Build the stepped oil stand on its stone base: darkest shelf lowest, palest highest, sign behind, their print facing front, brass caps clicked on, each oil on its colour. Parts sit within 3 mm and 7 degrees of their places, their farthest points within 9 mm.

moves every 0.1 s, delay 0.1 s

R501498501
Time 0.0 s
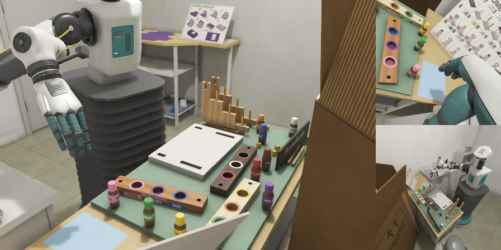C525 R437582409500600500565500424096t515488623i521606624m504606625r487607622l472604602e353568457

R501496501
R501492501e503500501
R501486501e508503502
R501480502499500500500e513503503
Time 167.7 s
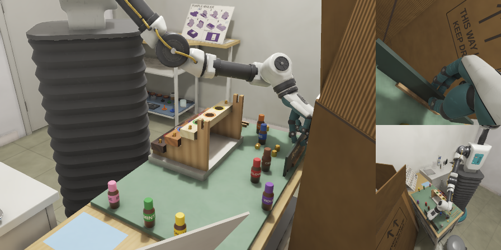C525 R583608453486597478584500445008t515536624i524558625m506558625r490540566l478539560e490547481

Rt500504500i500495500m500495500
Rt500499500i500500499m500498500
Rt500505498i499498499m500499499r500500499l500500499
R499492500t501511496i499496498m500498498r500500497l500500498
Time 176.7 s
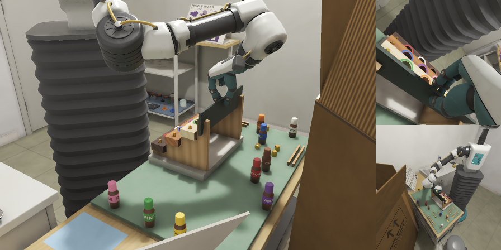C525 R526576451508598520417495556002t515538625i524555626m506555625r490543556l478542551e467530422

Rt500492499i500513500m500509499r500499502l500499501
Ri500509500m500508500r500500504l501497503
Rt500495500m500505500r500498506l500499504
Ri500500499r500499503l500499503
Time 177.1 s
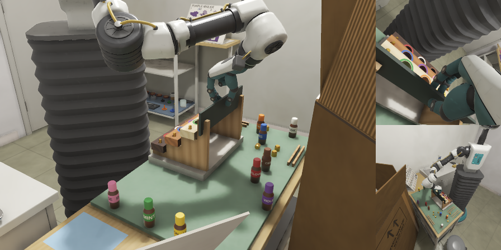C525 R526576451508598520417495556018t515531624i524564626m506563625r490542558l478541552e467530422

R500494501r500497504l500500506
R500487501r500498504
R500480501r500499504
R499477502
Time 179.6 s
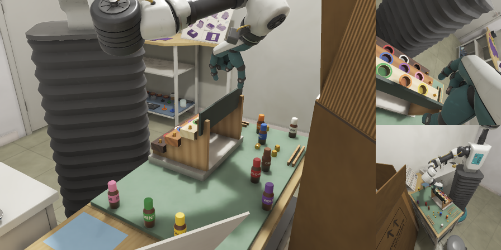C525 R530562454512598518430495571040t515510624i515586625m506544574r490540566l478540559e467520415

R521492520500521500500t500510500i500488500
R521494520501521500500t500509500i500488500
R519496518501520499500t500508500i500489500
R516498515500519499500t500502499i500496499r500500499
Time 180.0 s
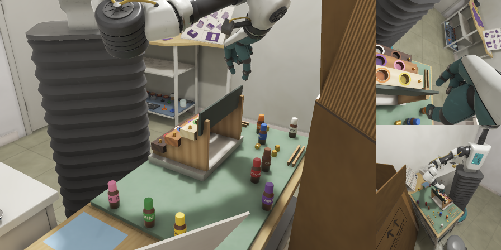C525 R538559461516598515453494588019t515523624i515572625m506544574r490540566l478540559e469522417

R510500510500516500500t500502500i499496500r500501500
R505501506500512500500t500502499i500497499
R502501503500507499500t501508499i501492499m500500498r500501498l501500498
R500500502t500501500i500499500m500500501r500499500l501499500
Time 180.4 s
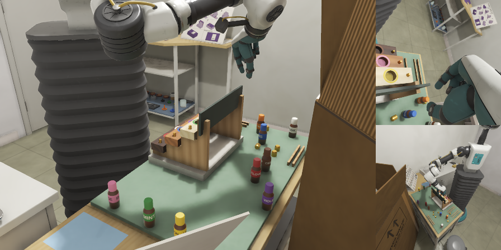C525 R542560465518598511471494596013t515527624i515566625m506544574r490541566l478540559e468523417

Rt500504499i500496499m500500499r500500499l501500499
Rt500499500i500501500m500500501r500500501l500500501
Rt500505499i500495499m500500499r500500499l500500499
Rt500500501i500501501m500500501r500500501l500500501 B501503497
Rt500504499i500496499m500500499r500500499l500500499 B502510490
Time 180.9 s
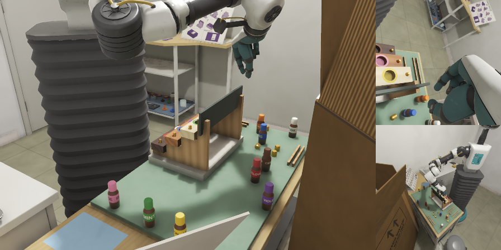C525 R542560465519597511473495596006t515532623i516562624m506544573r490540565l479539558e467522416

Rt499495501i499504501m500500501r500500501l500500501 B504521479
Rt500496501m500500501 B507533468
B509544458
B512553450
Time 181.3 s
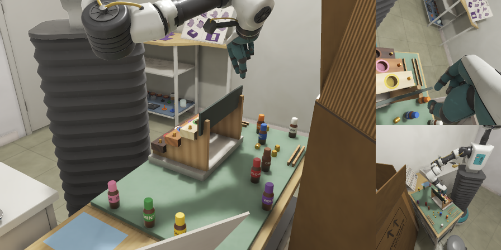C525 R537560466520597510479494598010t515529624i515565625m506544574r490540566l479539559e461523423

B514559443
B515563438
B515565435
B516566434
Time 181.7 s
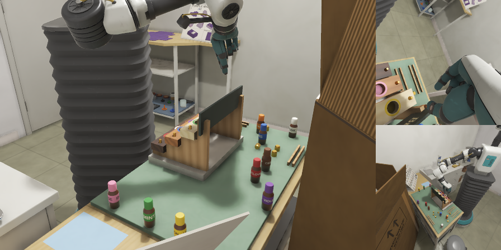C525 R527560475522597506496495600011t515528624i515565625m506544574r490540566l479539559e445523443

B516564436
B514561440
B512555446
B511548453
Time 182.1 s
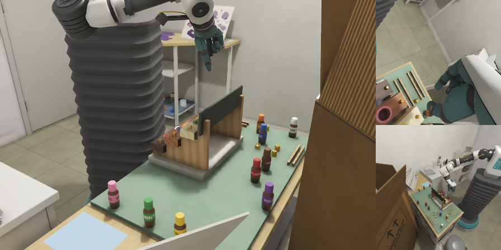C525 R517560485522597502514495599011t515528624i515565625m506544574r490540566l479539559e430522468

B509538463
B506527473
B503516484
hold
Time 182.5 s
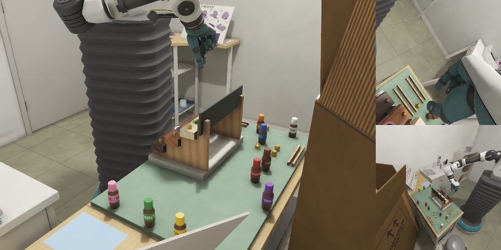C525 R513560492522597500524495597011t515528624i515565625m506544574r490540566l479539559e424522486

hold
hold
hold
hold
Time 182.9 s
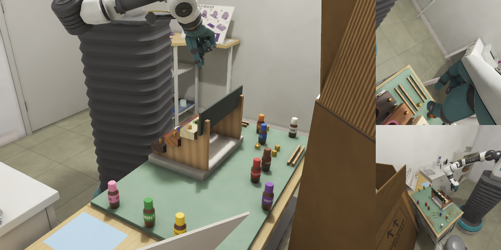C525 R512560490522597500525494597011t515528624i515565625m506544574r490540566l479539559e423522487

hold
hold
hold
hold
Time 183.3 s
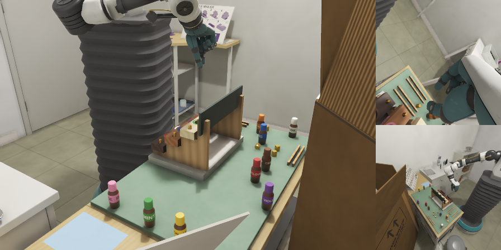C525 R513560492522597500524495597011t515528624i515565625m506544574r490540566l479539559e423522487

hold
hold
R503497504500504500500
R507497506499509500500
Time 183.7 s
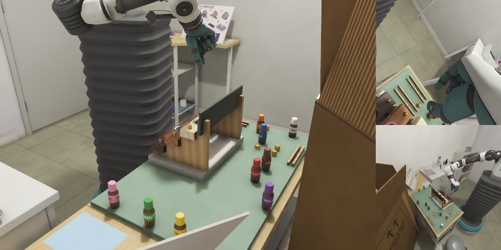C525 R512560491522597500525495597011t515528624i515565625m506544574r490540566l479539559e423522487

R513500510499514500500
R519504512499518500500
R525507514500520500500
R529509515499521500500
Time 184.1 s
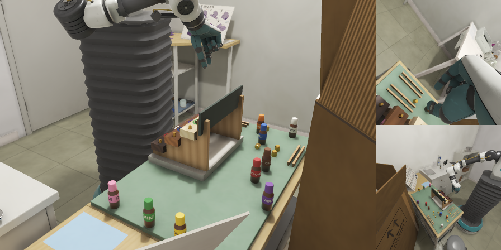C525 R518561494521598495543496590012t515528624i515565625m506544574r490540566l479539559e423526489

R533511515499521501500
R535513514499521501500
R537515512499521500500
R538516511499522500500
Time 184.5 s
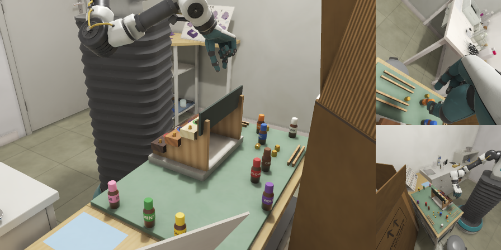C525 R531566499518598489567496574012t515528624i515565625m506544574r490540566l479539559e434543503

R539518509499522501500
R540520507499521501500
R541523504499521501500
R541525501498521501500
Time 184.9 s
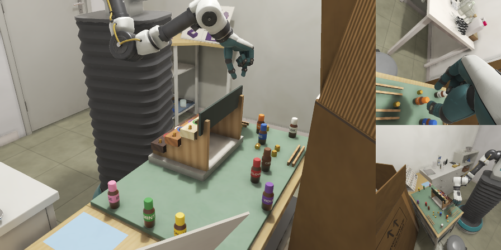C525 R546574502513598484585497552012t515528624i515565625m506544574r490540566l479539559e452554523

R541529498498521500500
R539532496498521500500
R535538493499521500500
R531543492499521501500
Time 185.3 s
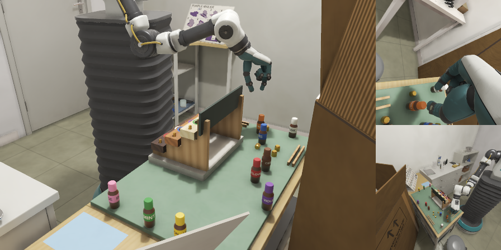C525 R561586500506598481597499526012t515528624i515565625m506544574r490540566l479539559e467555537

R524548492499520501500
R518550493499519500500
R509544495499515500500
R503533497499511500500
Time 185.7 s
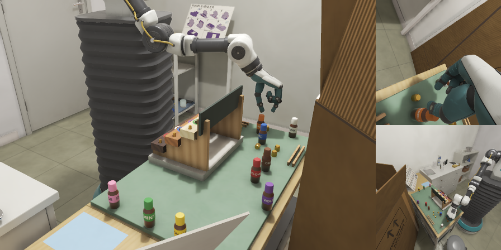C525 R571604497500598480600500500012t515528624i515565625m506544574r490540566l479539559e476551543

R500517499499506499500
R499507500
hold
R498499500
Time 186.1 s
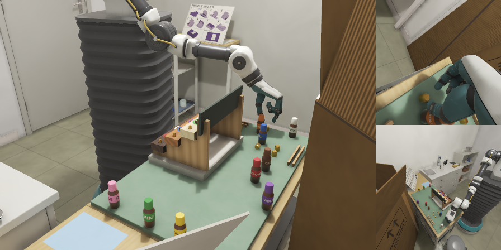C525 R571611497499598480600500492012t515528624i515565625m506544574r490540566l479539559e479549544

hold
hold
R499504501499500501500
R498510500499501501500
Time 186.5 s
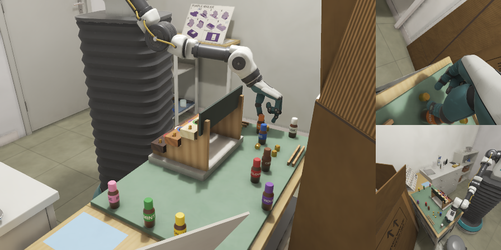C525 R571611497499598480600500492012t515528624i515565625m506544574r490540566l479539559e479549544

R498513501
R499511501t500506500i500496500
R499508501
R500505501t500506500i501495500
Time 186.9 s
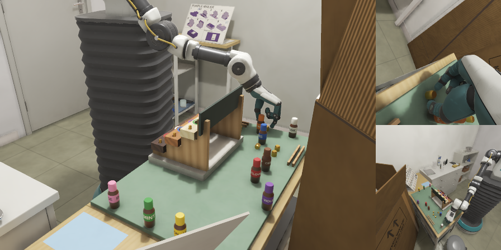C525 R570617496498598479600501492008t515530625i515564625m506544574r490540566l479539559e480549544

Rt500505500i501495500
Rt500501500i500499500
Rt500505498i500495498m500500499r500500499l500500499
Rt501510497i501491497m500500497r500500497l500500497
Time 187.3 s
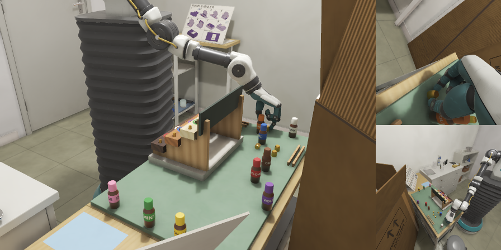C525 R571618496498598479600500492004t515533625i516562626m506544574r490540566l479539559e481548543

Rt502512496i502489496l501500497
Rm500500497r500500497
Rm500500497r500500497l501501498
Rt501511497m500500497l501501498
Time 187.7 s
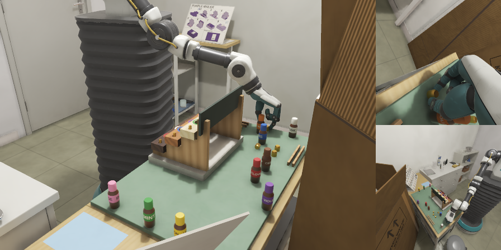C525 R571618496498598479600500492002t516535624i516560625m506544571r490540563l479539556e480548543

Rm500500497r500500497l500500498
R499497501m500500497r500500497l500500498
hold
Rm500500497r500501497l500501498
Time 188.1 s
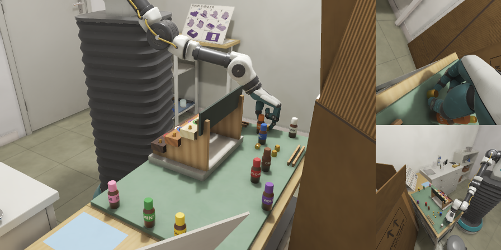C525 R571618497498598479600500492003t516535624i516560625m506544567r491540559l479540554e480548543

R499498501
Rm500500497l500501498
Rr499501499
R498493502500499500500
R495484504500497500500
R488475508500494500500m500501499r500502499l500501500
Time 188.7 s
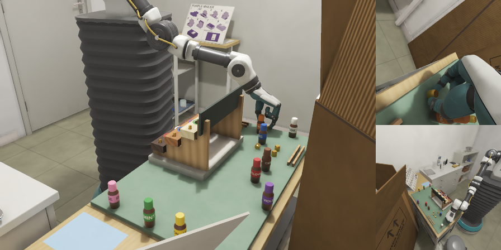C525 R570617497498598479600501492003t516535624i516560625m507544564r490541557l478541551e480548543

R477472513500489500500
R467470515500485500500
R459469514500482500500
R454468511500481500500
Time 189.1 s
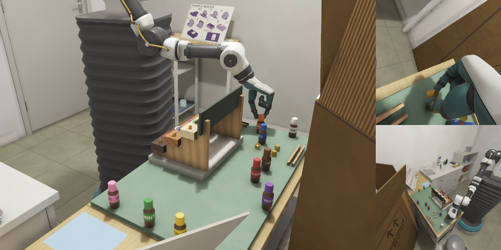C525 R563607501501598479600500505003t516535624i516560625m507545563r490543556l478542551e469555545

R451470507501481501500
R449472502501481501500
R447475496501481501500
R445479491500482500500
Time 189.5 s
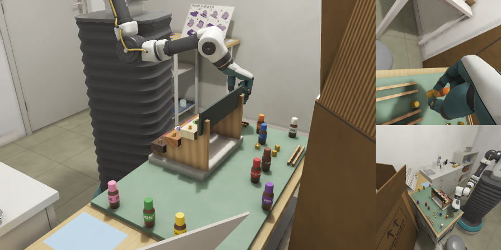C525 R547597504505598479596500526003t516535624i516560625m507545563r490543556l478542551e451561540

R445483486500483500500
R446489483501484501500
R450496479501485501500
R457504479501487501500
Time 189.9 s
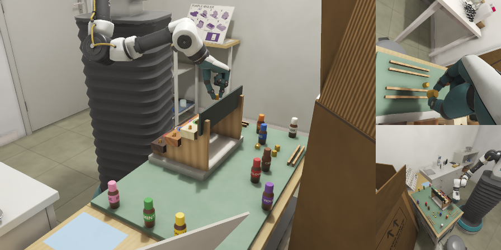C525 R524590499511598481586501551003t516535624i516560625m507545563r490543556l478542551e426555520

R470510483501489500500
R482512489501492500500
R493508495
hold
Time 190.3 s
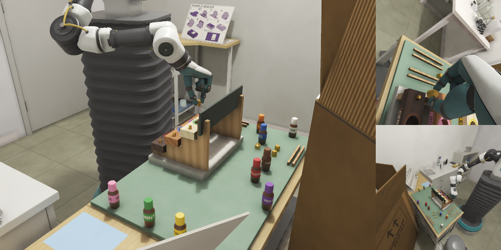C525 R511593492513598484577500564003t516535624i516560625m507545563r490543556l478542551e411541505

hold
hold
hold
hold
R501499500
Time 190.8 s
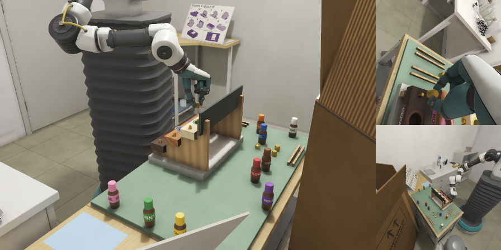C525 R510594492513598484577500564003t516535624i516560625m507545563r490543556l478542551e411540504

R502500500
hold
hold
hold
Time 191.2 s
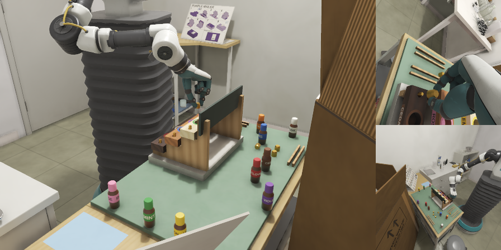C525 R510594492513598484577500564003t516535624i516560625m507545563r490543556l478542551e411541504

R501506503
R501512504
R501514504
R501511502
R501508501
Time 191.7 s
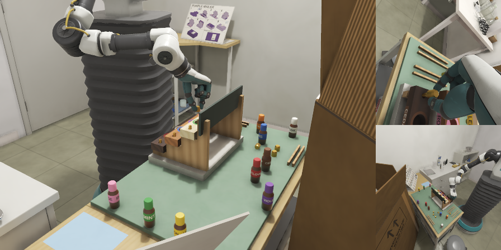C525 R511598492513598484577500564003t516535624i516560625m507545563r490543556l478542551e413544508

R501507501
R501505501
R500504500
hold
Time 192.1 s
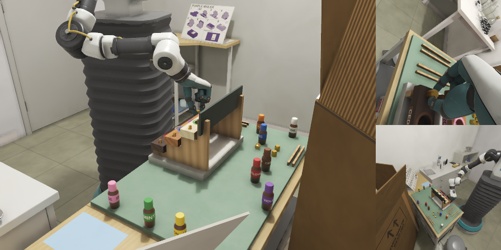C525 R511602492513598484577500564003t516535624i516560625m507545563r490543556l478542551e414546510

R500500501
hold
hold
hold
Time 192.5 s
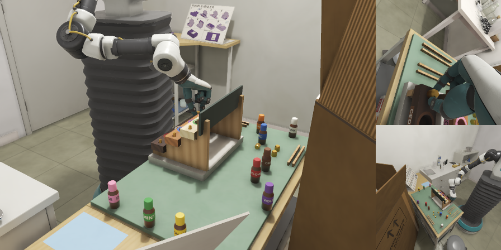C525 R511602492513598484577500564003t516535624i516561625m507545563r490543556l478542551e414546510

Rt500508498i501492498
Rt500503499i500497499
Rt500499500i500501500
Rt500497500i500503500
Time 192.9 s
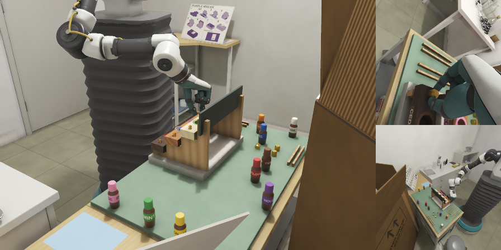C525 R511602492513598484577500564003t515535624i516561625m507545563r490543556l478542551e414546510

R501499501t500496500i500504500
hold
Rt500496500i500501500m500500502r500499502l500499501
Rt500497500m500499506r500497503l500498503
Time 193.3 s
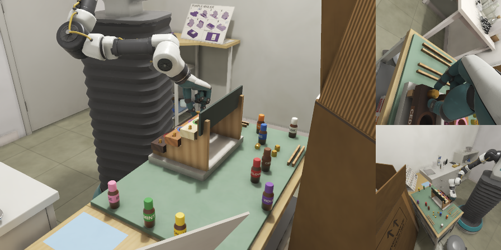C525 R511602492513598484577500564009t515531624i516565625m507545563r490543556l478542551e414546510

R500497501r500498506l501498506
R500492501i499500500m500497505l500499504
R501487501500499501500t500499500m500499504r500500503l500500502
R501488500504499504500m500499504r500500502l500500502
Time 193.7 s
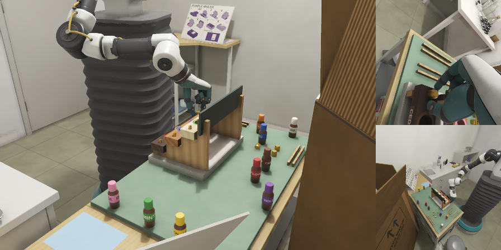C525 R511602492513598484577500564011t515529624i516565625m507544568r490541561l478540556e413546510

R502491499508500508500m500500502r500500502
R502495499511500510500m500500502r500500502
R503495500511500509500m500501502r500500502l501500501
R501497500508500506500r500500502l501500501
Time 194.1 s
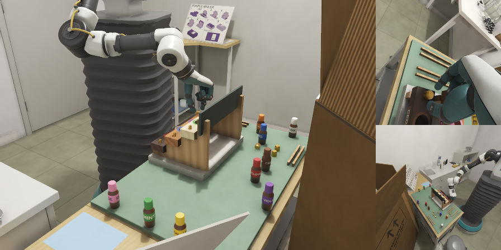C525 R511598492505600493576501565011t515528624i515565625m507542572r490541564l478540558e418544507

hold
Rm499501501l500499501
hold
hold
